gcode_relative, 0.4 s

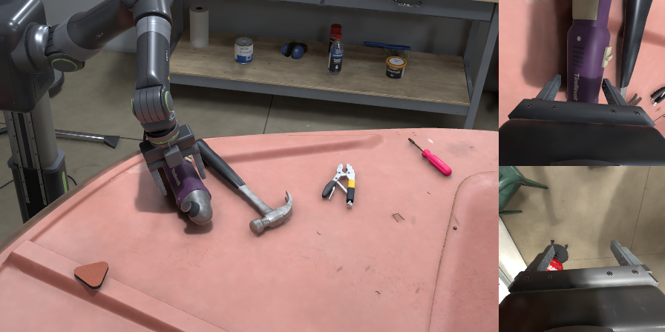R 642 -234 1126, 0 0 -100, 0 100 0, 110. L 428 613 1342, -9 25 -96, -46 85 26, 80. Camera 1607 913 2316, -79 -10 -61, -16 99 3

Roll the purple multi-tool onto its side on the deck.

T1 G91 G1 X-0.2 Y0.4 Z0.2
T2 G91 G1 X-0.5 Y0.5 Z0.3 A0.0 B0.1 C-0.2 S40.2
